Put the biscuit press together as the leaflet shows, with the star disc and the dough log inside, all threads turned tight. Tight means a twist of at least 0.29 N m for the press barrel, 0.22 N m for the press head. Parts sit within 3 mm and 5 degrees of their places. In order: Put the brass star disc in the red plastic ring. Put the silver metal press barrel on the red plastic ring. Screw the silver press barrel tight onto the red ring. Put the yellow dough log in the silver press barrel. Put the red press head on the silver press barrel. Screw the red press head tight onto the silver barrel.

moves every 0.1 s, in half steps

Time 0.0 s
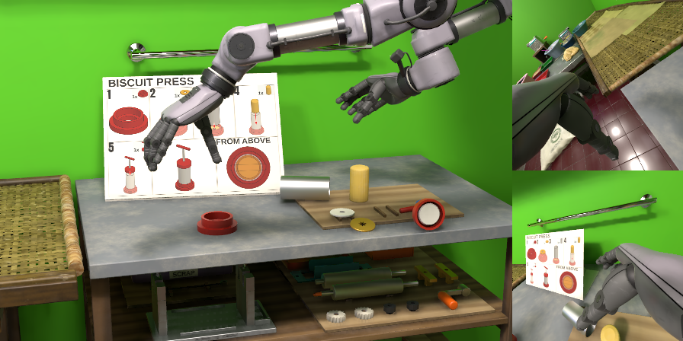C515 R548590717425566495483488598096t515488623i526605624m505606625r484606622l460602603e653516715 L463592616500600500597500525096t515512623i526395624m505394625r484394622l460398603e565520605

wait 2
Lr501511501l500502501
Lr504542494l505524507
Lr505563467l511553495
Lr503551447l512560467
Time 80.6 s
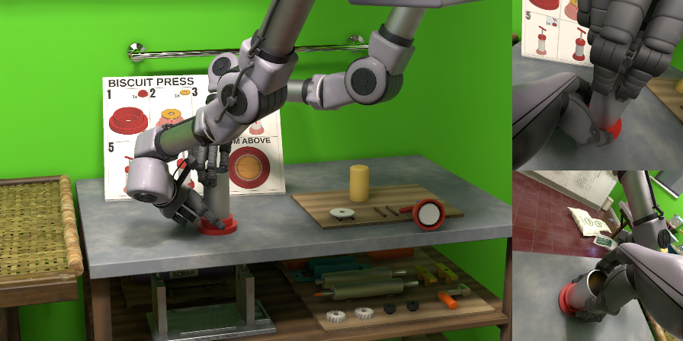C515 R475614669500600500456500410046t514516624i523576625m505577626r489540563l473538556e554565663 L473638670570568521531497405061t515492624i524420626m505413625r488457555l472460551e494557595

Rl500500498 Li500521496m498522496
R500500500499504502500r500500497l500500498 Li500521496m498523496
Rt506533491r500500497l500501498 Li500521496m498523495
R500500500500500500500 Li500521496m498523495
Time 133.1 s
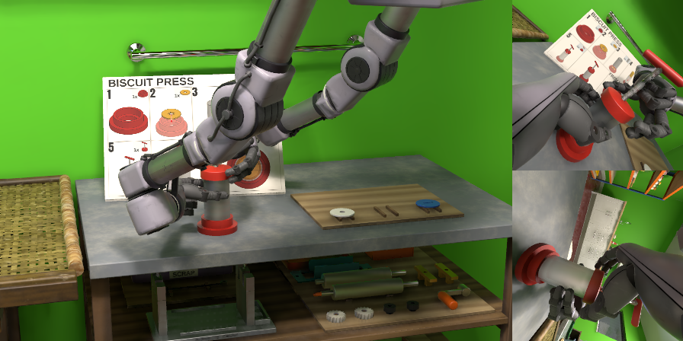C515 R476611669430537440565501424076t515501624i525592625m505592626r489540566l473538560e553559679 L473622668582517555556500417046t515487625i523425626m505425625r488457556l472460551e492562584

hold
hold
R500502500500502500500t500502500i500497500m500499500
R500500500500504500500t500506500i499493500m500495500
R502500501500506500500t500509500i499491500m500492500
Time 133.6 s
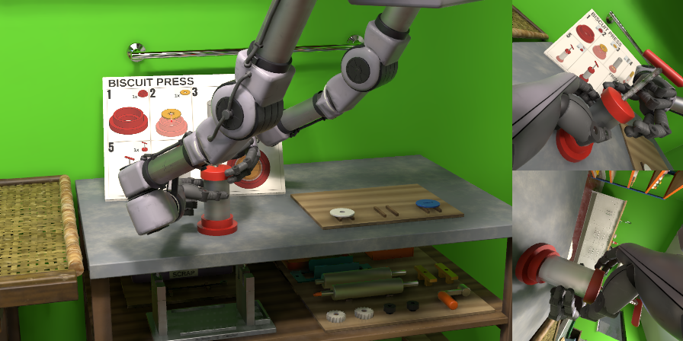C515 R476611670429538441564501423072t515503624i524589625m505591626r489540566l473538560e553560678 L473622668582517555556500417046t515487625i523425626m505425625r488457556l472460551e492562584

R503500499t500511500i499490500m500490500
R501500498500504500500t500511500i500499500m500489500
R500500500500504500500t499500500i500499500m500496500
R500500500500506500500t500513499i499493500m500495499r500500499l500500499
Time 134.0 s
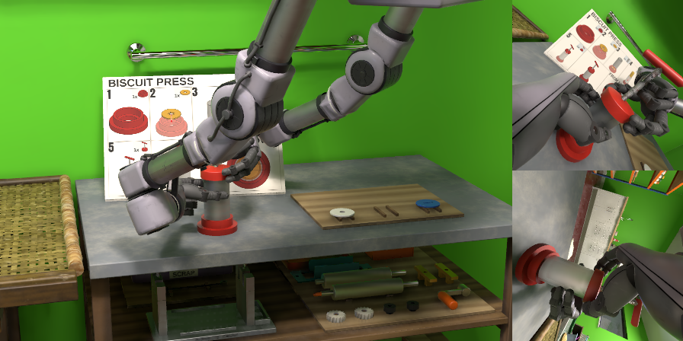C515 R476611670427538443562501421061t515508624i524585625m505584626r489540566l473538560e555561677 L473622668582517555556500417046t515487625i523425626m505425625r488457556l472460551e492562584

R500500500500508500500t501526496i499486499m500489497r500500497l500500497
R501500498500518500500t503536493i499481498m500484496
R503500495500530500500r500500497
R504500493500538500500t502535492i498479497m500481495r500500497l500500498
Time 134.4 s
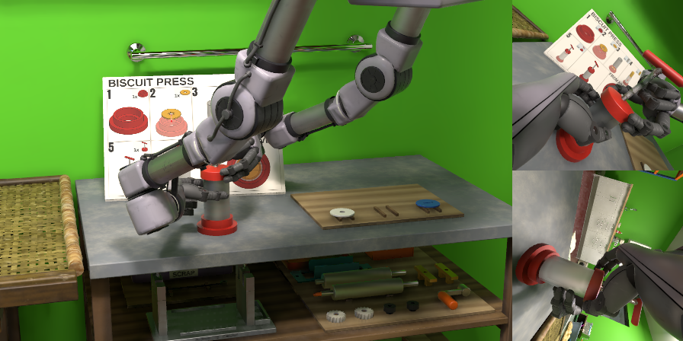C515 R476611670421538452552501414058t515511624i524584625m505584625r489540563l473538557e561564674 L473622668582517555556500417046t515487625i523425626m505425625r488457556l472460551e492561584

R504500493500540500500t502535492l500500498
R503500492501540503500m500482496r500500497l500500498
R503500492501540503500r500501497l500500498
R502500494502540501500
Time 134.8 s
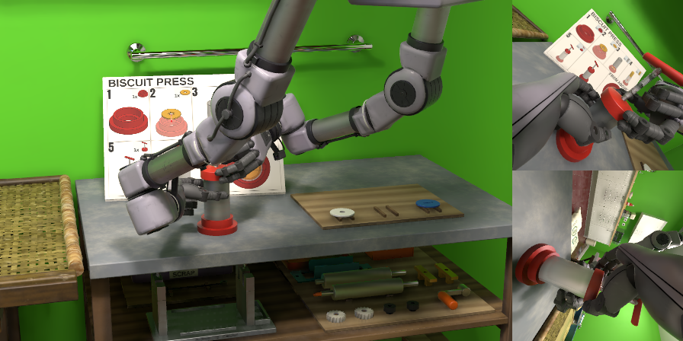C515 R476611669411538477526501403058t515511624i524583625m505583625r489541559l473538555e574569664 L473622668582517555556500417047t514487625i523425626m505425625r488457556l472460551e492561584

R502500494502540501500r500501498l500501498
R502500494502538501500
R500500493501540503500r500501498l500501498
R499500494502540501500
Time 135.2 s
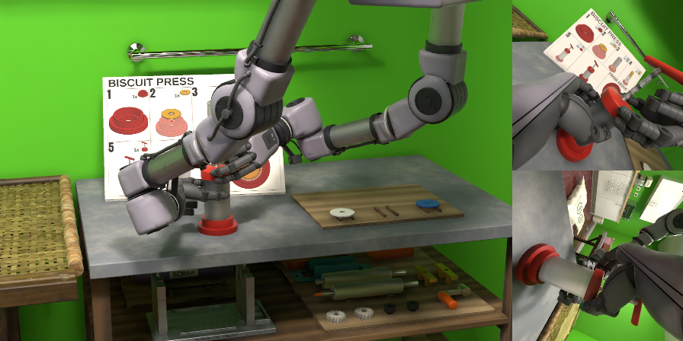C515 R476611669408538502498501400058t515511625i524583625m505583625r488542557l473539552e584571653 L473622668582517554555500417047t514487625i523425626m505425625r488457556l472460551e492561584

R499500494502540501500
R499500497502526501500t503536492r500501499l500501499
hold
hold
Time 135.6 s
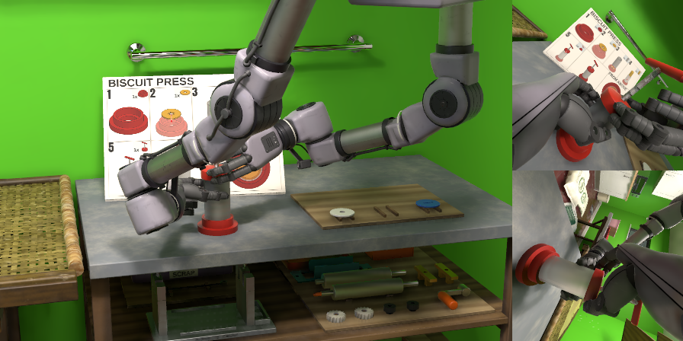C515 R476611668409538518481501402058t515511625i524583625m505583625r488543555l472540551e588571645 L473622668582517554555500416047t514486625i523425626m505425625r488457556l472460551e492561584

hold
Rt502528495i499485499m500487498 Lt505463491i498520495m500519494
R499500502502500501500t501509500i500495500m500495500 Lt501487499i499507499m500507499
Rt500499500i500501500m500501500 L498500499t500501500i500499500m500500501
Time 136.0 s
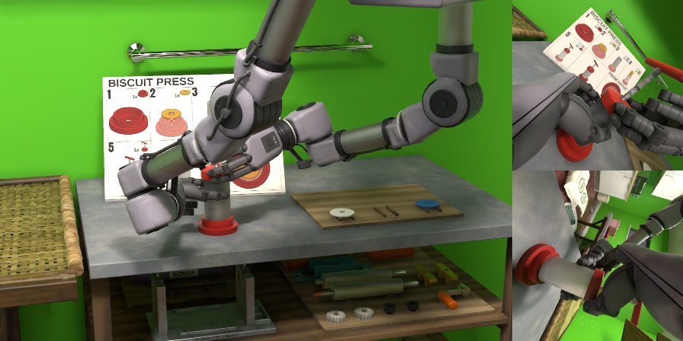C515 R476611668409537517481501402059t515510625i524584625m505583625r488543555l472540551e588571646 L473622668582517554555500416048t514487625i523424626m505424626r488457556l472460551e492561584

R502500501501498498500 L498500499500500500500m500499500
L498500499
R503498499t500499500i500501500m500501500 L496498499t500501500i500500499m500500499
R509496497500502500500t500497500i500502500m500502500 L490498493500498500500t500502499i500498499m500498499
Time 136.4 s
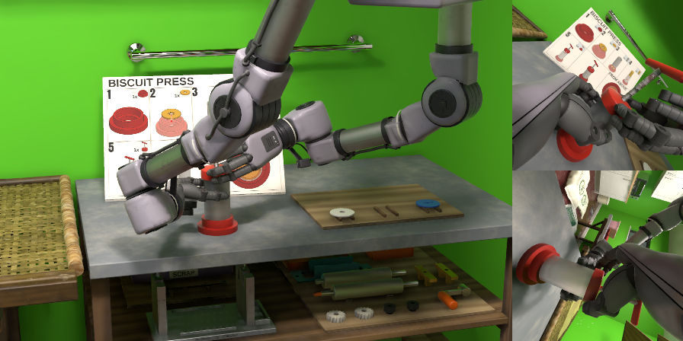C515 R476611669409538517482501402063t515508625i524586625m505586625r488543555l472540551e588571646 L472622668583517554555500416052t514489625i523423626m505422626r488457556l472460551e491561584

R521494494500506500500t500493499i501506500m500506500r500499503l500499502 L483494486500496500500t500504499i501494499m500494499r500501503l500501502
R540486491t500491499i501508500m500509500r500497506l501498505 L468484476t501504500i501492500m500491500r500503506l500501504
R559476487t500491500i501510500m500510500r500498507l501498506 L454474467t501505500i501492500m500490500r500503506l500501504
R569462486t500492500i501508501m500510500r500498506l500499505 L443462462t501506500i501492500m500490500r500502506l500501505
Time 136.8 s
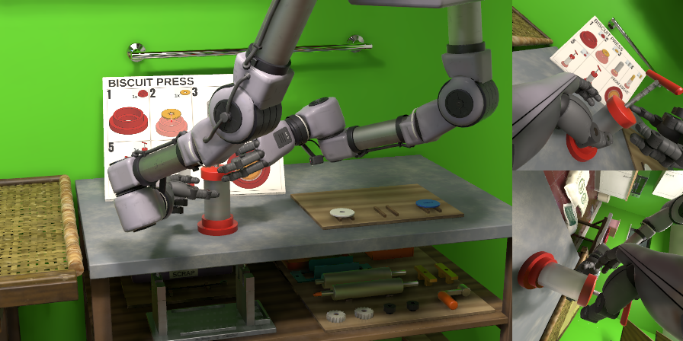C515 R484608667410538519480501402080t515499624i525595625m505595625r489541561l473538555e597570643 L466619663582517555556500417064t515494624i524415625m505414625r489460561l473461555e491562579

R567454487t500495500i501506500r500500505l500500504 L441454463t500507500i501491500m500490500r500500505l500501504
R555458489i500502500m500503500r500500503 L452456468t500509500i501490500m500489500l500501504
R540466491i500499500m500499500r500500502 L466464475t500508500i501492500m500491500r500500502
R522480496 L484480487m500496500
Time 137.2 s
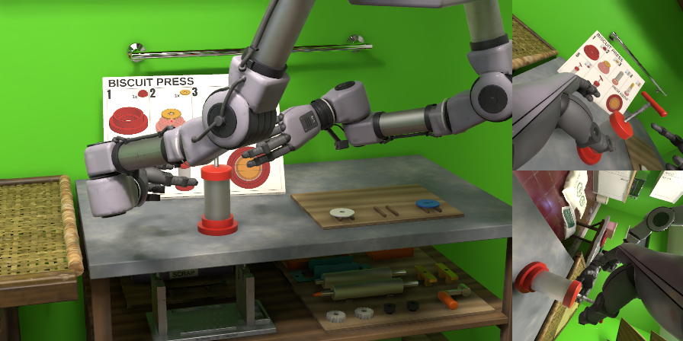C515 R496600664410538519480501402091t515494624i525600625m505600625r489540566l473538559e610567641 L456610657582518555556500417087t515504624i525403625m505401626r489460566l473462559e489563573

L495494497i500498500
Lm500501500
hold
hold
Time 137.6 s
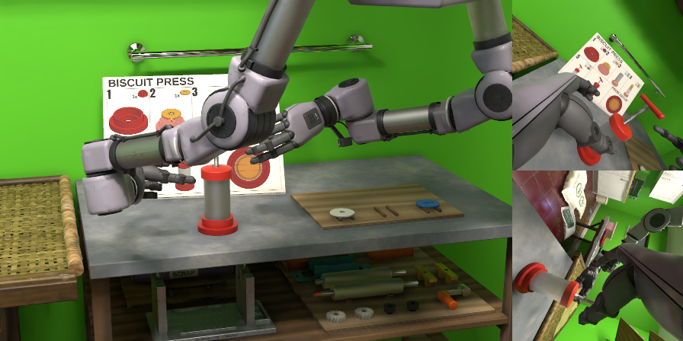C515 R497599664410538519480501402090t515494624i525599626m505599625r489540566l473538559e611567641 L455609656582517555556500417090t515506624i525401625m505400625r489460566l473463560e489563572

R500500500 L500500500
hold
hold
hold
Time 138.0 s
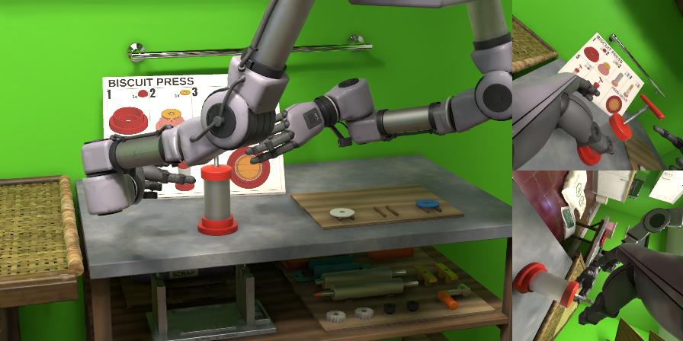C515 R497599664409538519480501402090t515494624i525599626m505599625r489540566l473538559e611567641 L455609656582517555556500417090t515506624i525401625m505400625r489460566l473463560e489563572

hold
hold
hold
hold
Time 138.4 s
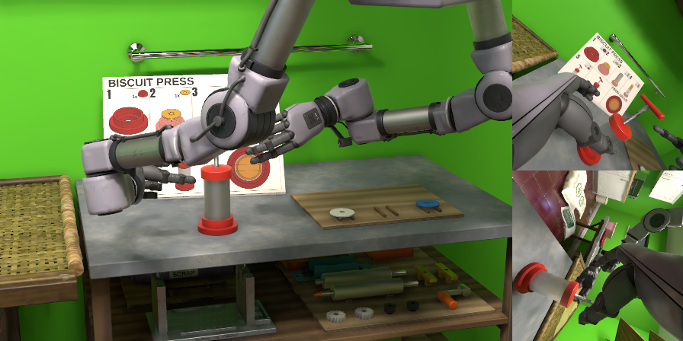C515 R497599664409538519480501402090t515494624i525599626m505599625r489540566l473538559e611567641 L455609656582517555556500417090t515506624i525401625m505400625r489460566l473463560e489563572

done
